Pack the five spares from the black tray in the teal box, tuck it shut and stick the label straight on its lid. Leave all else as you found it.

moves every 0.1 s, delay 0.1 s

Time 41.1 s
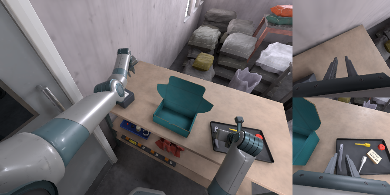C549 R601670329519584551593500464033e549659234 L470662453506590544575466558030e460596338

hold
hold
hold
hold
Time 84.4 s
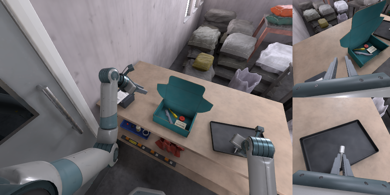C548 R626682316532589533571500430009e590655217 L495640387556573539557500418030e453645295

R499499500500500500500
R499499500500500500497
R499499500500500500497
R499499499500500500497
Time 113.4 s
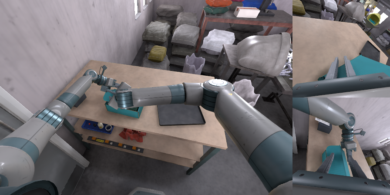C549 R451639381460560569553453571059e561586326 L465666415574563525564447444023e395616316

L501499499
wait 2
R502504500500501500500 L501499498
R503509501500503500500 L501499496
R504515504500504500500 L501499494
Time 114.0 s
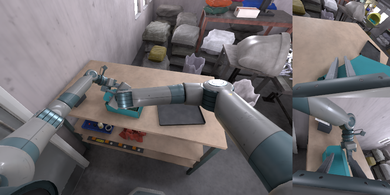C549 R451640381461560570553453570060e561587326 L465666415574563525564448444023e395617316

R505517507e495509497 L501498493
R506517511 L500499494500501500500
R507517514
R507514515
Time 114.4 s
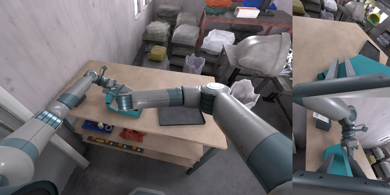C549 R452646384462560570555454569060e560590325 L465666414574563525564448443023e395617315

R507510513501501499500 L501500497
R505506509
hold
hold
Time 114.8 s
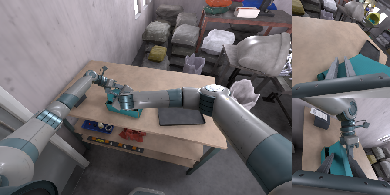C549 R453649387462560570555453569060e560591325 L465666414574563525563448443023e395617315

hold
R504505502501502500500
R505511502501503500500
R504518500
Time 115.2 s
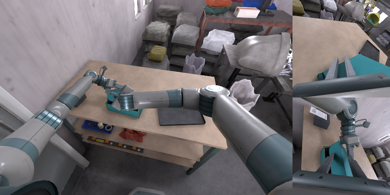C549 R453650387463560571556453569060e560591324 L465666414574563525563448443023e395617315

R502521497501502499500
R501521494498501500500e494510496
R500517493494501502500
R500512494493501502500
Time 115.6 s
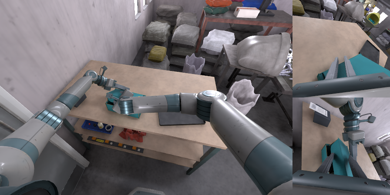C549 R453657386464561571557454568060e559596323 L465666414574563525563448443023e395617315

R500507496493501502500
R501504498
hold
hold
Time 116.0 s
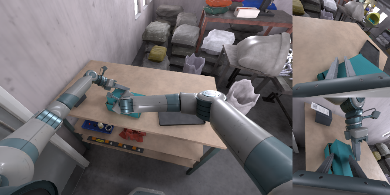C549 R453658385463564567558459570060e559596323 L465666414574563524563448443023e395617315

hold
R500503497491500503507
R499505495483500505500
R499505495478500507500
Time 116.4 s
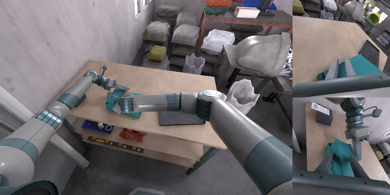C549 R453659384462569562559466573068e559595323 L465666414574563524563448443023e395617315

R499505495476500508500
R500506496476500508500
R500507497477500508500e497488505
R501510498477500507500e494493503
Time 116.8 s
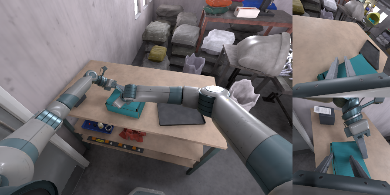C549 R452661383456578544561489579068e560592324 L465666414574563524563448443023e395617315

R501511500478500507500e490498501
R501511500484500505500
R500511499 L500497499
R501512498497500501500 L501489500
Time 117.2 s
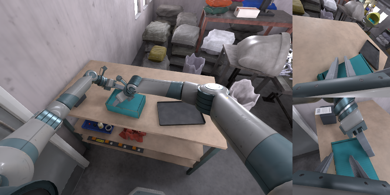C549 R452664384451583526560511579067e558590325 L465666414574563524563448443023e394617315

R501512498 L501479503
R501505498 L498468504501500502500
R501494498 L493463502502500504500
R501478498 L481467495505501509500
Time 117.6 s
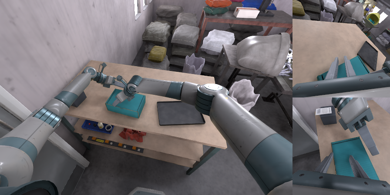C549 R452664384451583526560511579067e558590325 L464657415573564525564449443023e392614316

R502462498 L469475487508503515500
R510458496501501501500e517478507 L460481480510504519500e460479485
R521467496503503501500e527482504 L456484477511504520500e459478483
R539480498506505501500 L454485478512504521500
